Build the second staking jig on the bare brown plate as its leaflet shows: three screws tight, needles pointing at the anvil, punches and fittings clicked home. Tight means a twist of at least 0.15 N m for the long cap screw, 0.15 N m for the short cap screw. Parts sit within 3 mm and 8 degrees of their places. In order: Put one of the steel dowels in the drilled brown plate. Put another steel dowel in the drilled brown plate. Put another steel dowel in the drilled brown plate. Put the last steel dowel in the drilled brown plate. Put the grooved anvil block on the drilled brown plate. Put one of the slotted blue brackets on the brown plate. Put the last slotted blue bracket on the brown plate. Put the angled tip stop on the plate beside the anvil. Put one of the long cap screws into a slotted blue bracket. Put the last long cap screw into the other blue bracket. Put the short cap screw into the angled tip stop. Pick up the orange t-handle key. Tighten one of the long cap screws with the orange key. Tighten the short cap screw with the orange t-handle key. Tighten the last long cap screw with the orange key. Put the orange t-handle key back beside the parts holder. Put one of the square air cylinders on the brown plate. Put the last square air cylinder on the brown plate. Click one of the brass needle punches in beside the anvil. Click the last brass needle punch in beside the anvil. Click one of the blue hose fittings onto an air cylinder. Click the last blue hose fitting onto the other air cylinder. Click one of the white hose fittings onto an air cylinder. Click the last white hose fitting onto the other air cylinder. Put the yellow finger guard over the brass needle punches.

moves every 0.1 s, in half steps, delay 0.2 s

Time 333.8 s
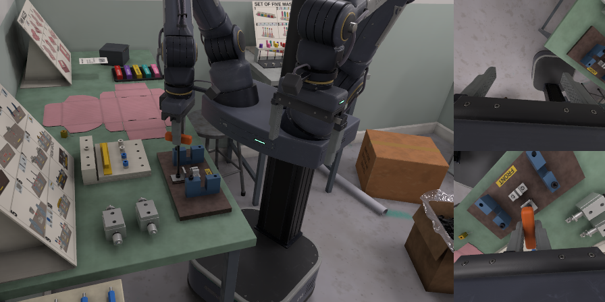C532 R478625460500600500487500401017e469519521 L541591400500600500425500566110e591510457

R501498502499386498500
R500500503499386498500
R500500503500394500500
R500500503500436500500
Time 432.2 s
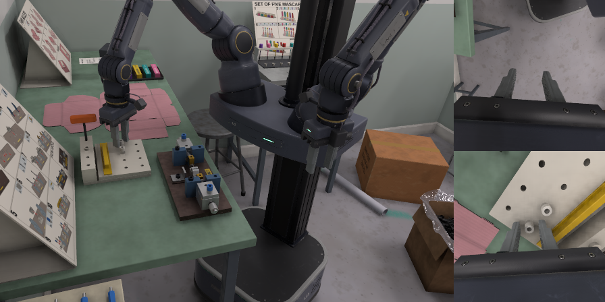C532 R430652497500600500457500410030e452531539 L565626438500600500589500545043e608509467

hold
hold
hold
hold
hold
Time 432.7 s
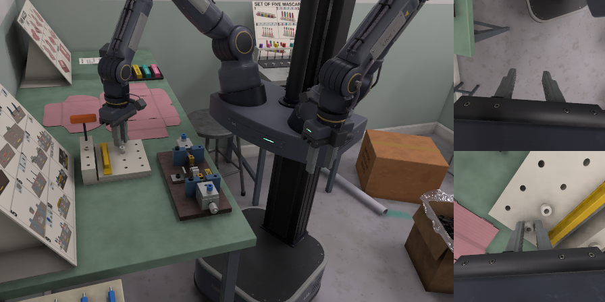C532 R430652497500600500457500410015e452531539 L565626438500600500589500545043e608509467

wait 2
R501482502
R506464501500502500500
R524448499500510500500
R548440493500518500500
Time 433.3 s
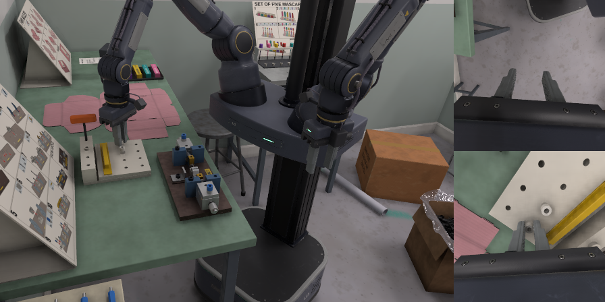C532 R430651497500600500457500410014e452530540 L565626438500600500589500545043e608509467

R580450485500526500500
R606468480500532500500
R618480478500534500500
R621484478500536500500
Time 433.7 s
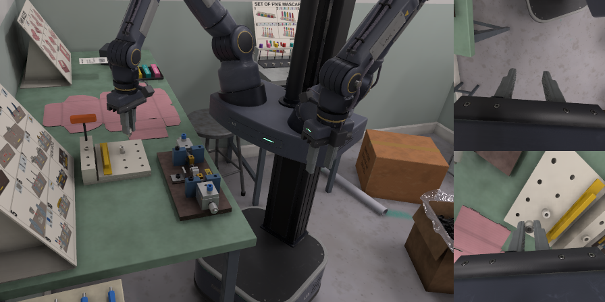C532 R440640495500600500446499416014e461522542 L565626438500600500589500545043e608509467

R622488480500536497500
R615490481500532497500
R590500485499524498500
R565510489500516500500
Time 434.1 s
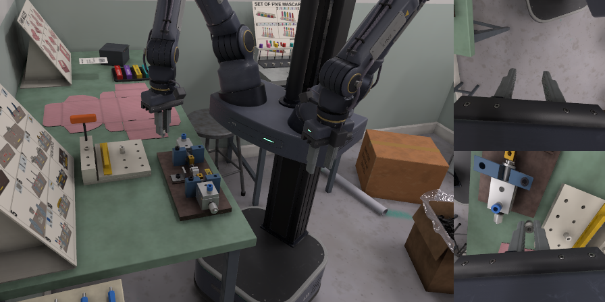C532 R463637490499600500428499430014e473515537 L565626438500600500589500545043e608509467

R532510495502508499500
R510506500
hold
hold
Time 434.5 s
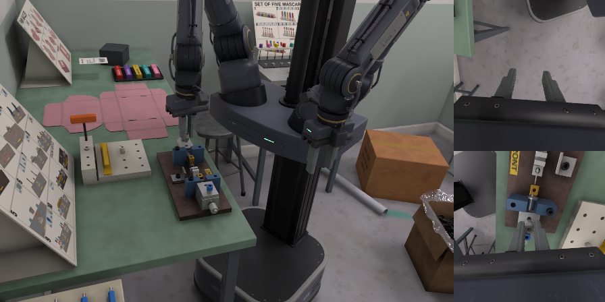C532 R481638487499600501418500443014e479514531 L565626438500600500589500545043e608509467

R500500503
hold
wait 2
R500504500497500500500
R500510500
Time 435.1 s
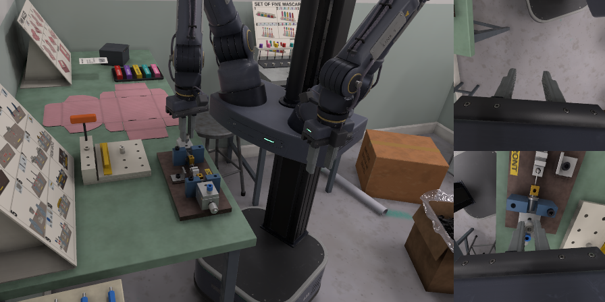C532 R481638487500600500418500443014e479514531 L565626438500600500589500545043e608509467

R500514503
R500516503
R501516502
R501514502
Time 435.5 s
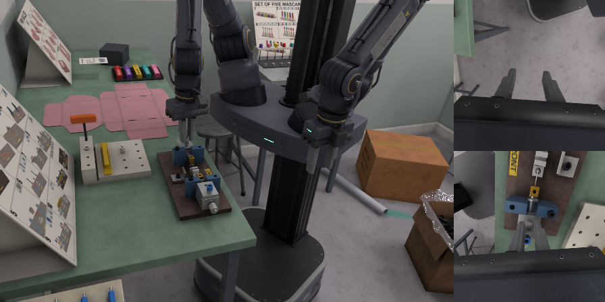C532 R481641487500600499418500443014e478515529 L565626438500600500589500545043e608509467

R501508502
hold
hold
R501502502
R501500502500498500514
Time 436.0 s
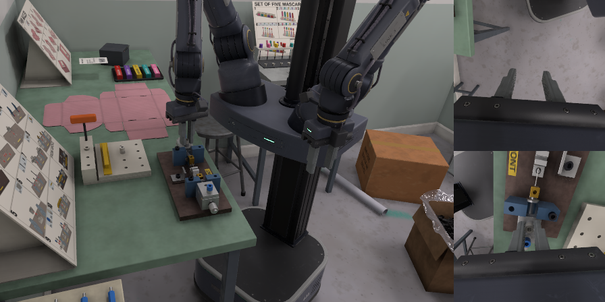C532 R481642487500600499418499443014e478516527 L565626438500600500589500545043e608509467

R501500502500498500510
hold
hold
R501494502
R498480501
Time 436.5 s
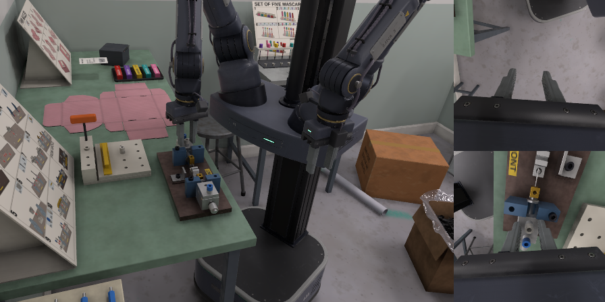C532 R481643487500600500418500442027e478516527 L565626438500600500589500545043e608509467

R496466501
R474462503
R447466504500502500506
R418490503
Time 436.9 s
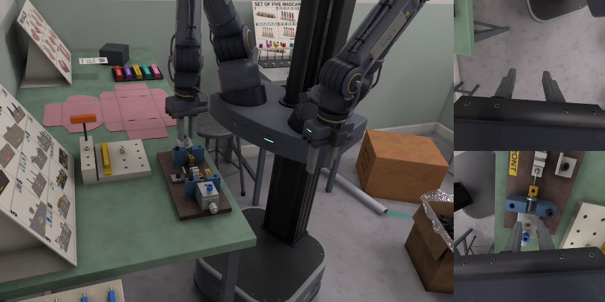C532 R480638487500600499418499442024e478515531 L565626438500600500589500545043e608509467

R399514501
R390524503
R390526503
R396526503
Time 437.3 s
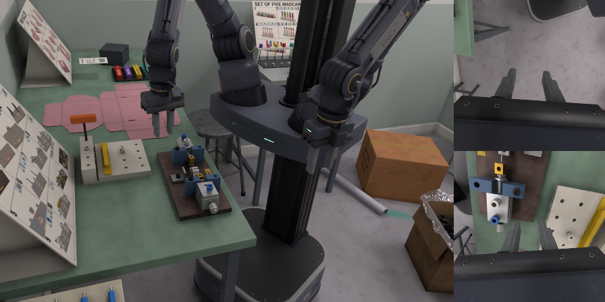C532 R461637487500600500418500443030e472516536 L565626438500600500589500545043e608509467

R401528504
R423530502
R450528501
R476518501
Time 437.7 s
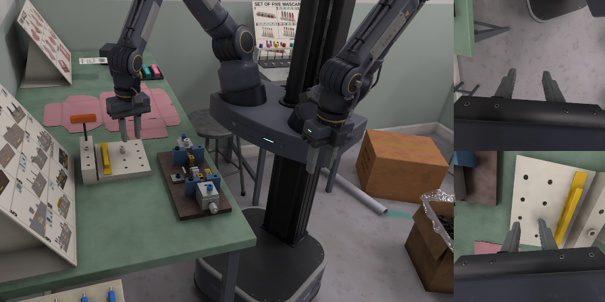C532 R438643488501600500418500443030e461524535 L565626438500600500589500545043e608509468

R493508501
hold
hold
hold
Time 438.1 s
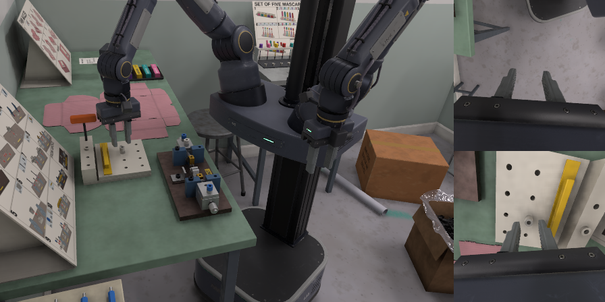C532 R433647488500600500418500443030e456528533 L565626438500600500589500545043e608509468

R502512503
R504526502
R503526500
R500516500501500502500
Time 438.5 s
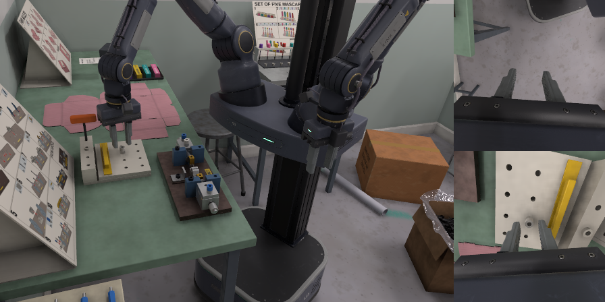C532 R434649488500600500418500443030e456529533 L565626438500600500589500545043e608509467

R501508502
hold
hold
R500498503500500500470
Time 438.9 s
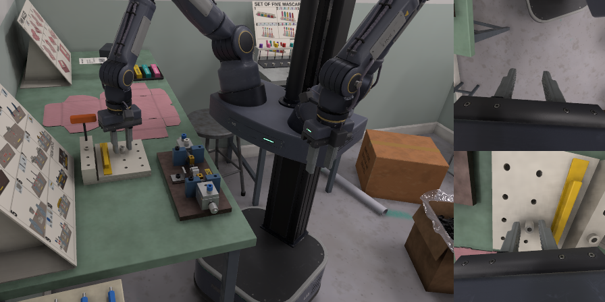C532 R434652487499600500418500443030e455531530 L565626438500600500589500545043e608509467

hold
hold
hold
hold
hold
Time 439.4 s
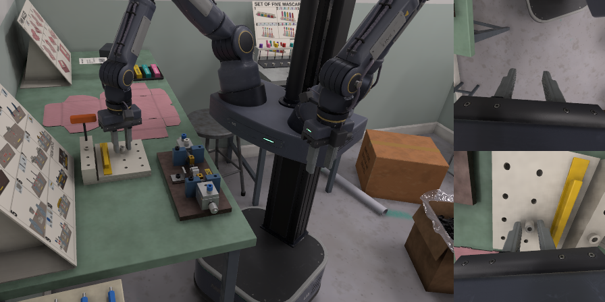C532 R434652488500600500418500443018e455531530 L565626438500600500589500545043e608509468

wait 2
R501482502
R504462499
R515438490
R531424478
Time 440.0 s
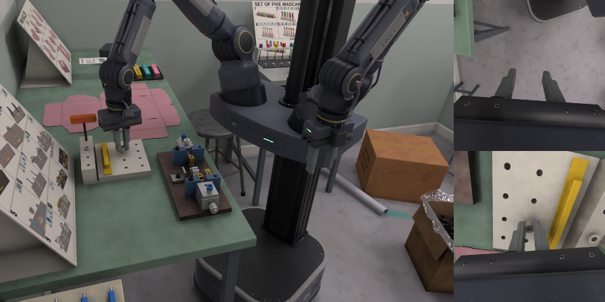C532 R434651488499600500418500443013e455530531 L565626438500600500589500545043e608509467

R561428457e546464497
R587446439e548472477
R598468430e541486462
R604484425e538496452
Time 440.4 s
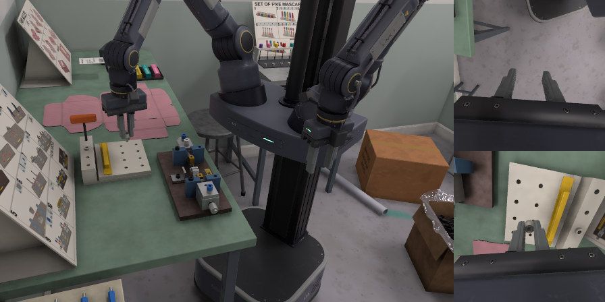C532 R438638484499600500418499443013e463523533 L565626438500600500589500545043e608509467

R605494427499500498500e538504445
R606498424e541508442
R604498425e544512440
R607498426e547516437
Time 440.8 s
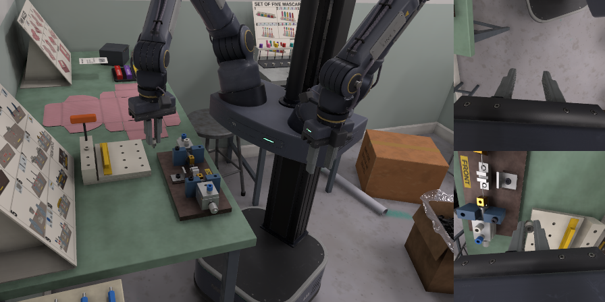C532 R460632468499600500418500443013e472521523 L565626438500600500589500545043e608509467

R604500425e550520437
R599506429499498498500e550526437
R577522446
R546532468
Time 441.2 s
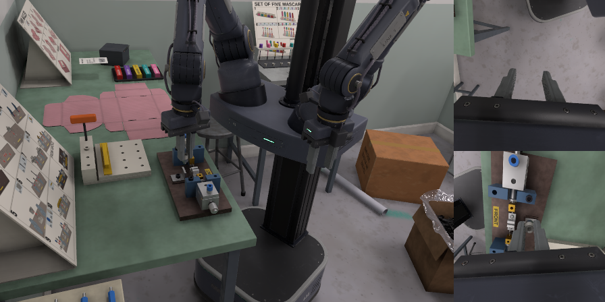C532 R486632449500600500418500443013e483524510 L565626438500600500589500545043e608509468

R520524487
R504510499
R500502503
hold
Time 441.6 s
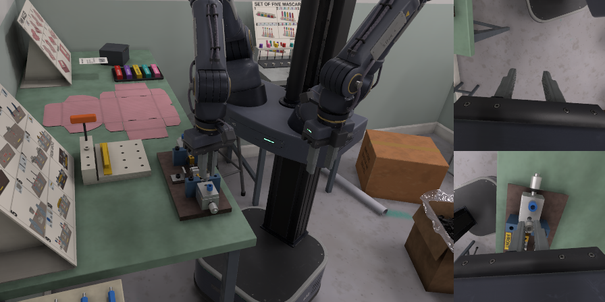C532 R497637440500600500418500443013e489529501 L565626438500600500589500545043e608509468

hold
hold
hold
R498498504
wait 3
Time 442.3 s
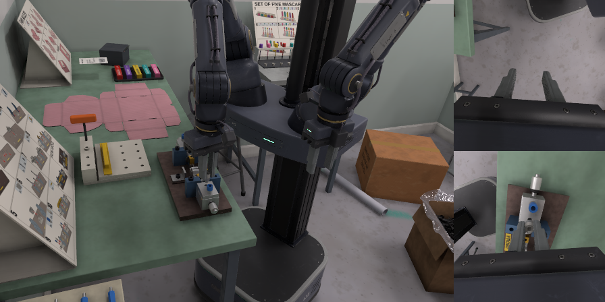C532 R498638440500600500418500442013e489530501 L565626438500600500589500545043e608509468

R498506501500502500500
R498512501
R500514503
R500514503
R500516503
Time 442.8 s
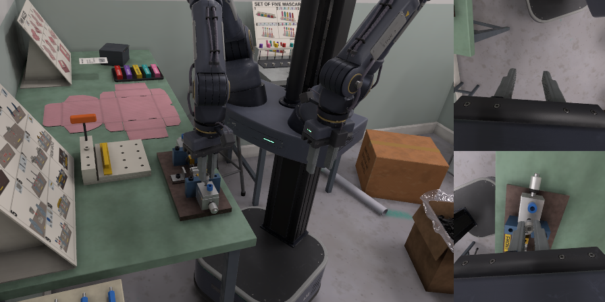C532 R497639440500600500418500443013e489530500 L565626438500600500589500545043e608509468

R500514503
R500508503
hold
hold
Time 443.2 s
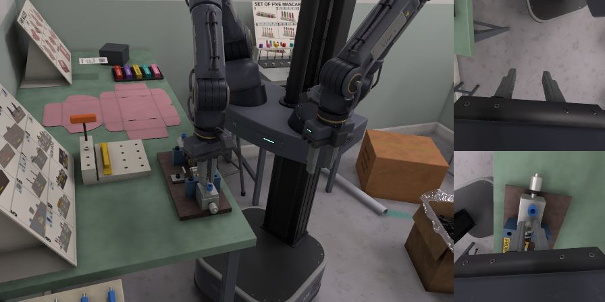C532 R497642440500600500418500443013e489532499 L565626438500600500589500545043e608509468

R500504503
R500500503500502500515
R500500503500502500511
hold
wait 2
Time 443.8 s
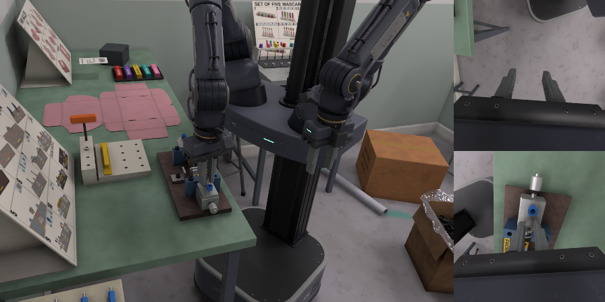C532 R497642440500600500417500444013e489532499 L565626438500600500589500545043e608509467

hold
R500494503
R500480503
R501464502
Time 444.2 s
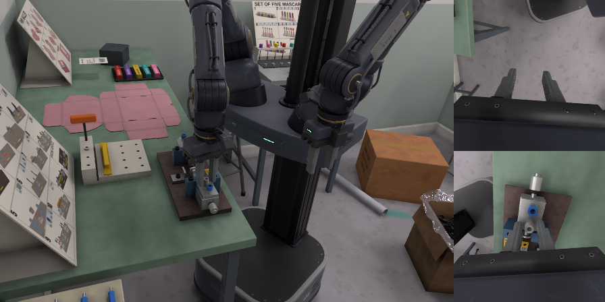C532 R497643440500600500417500444024e489532499 L565626438500600500589500545043e608509468

R501448502
R500444503500498500500
R498462501
hold
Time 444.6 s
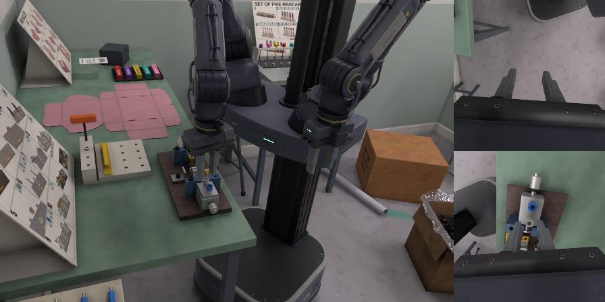C532 R497636440500600500417500444024e489529502 L565626438500600500589500545043e608509468

hold
hold
hold
hold
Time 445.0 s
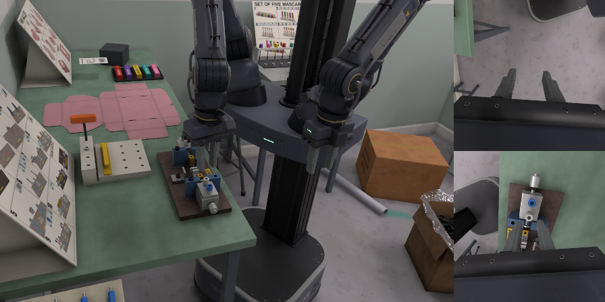C532 R497631440500600500418500443024e489527504 L565626438500600500589500545043e608509468

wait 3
R471502518500502500506
R439508533500504500500
R410512548500508500500
R398512555500510500500
R390514561500512500500
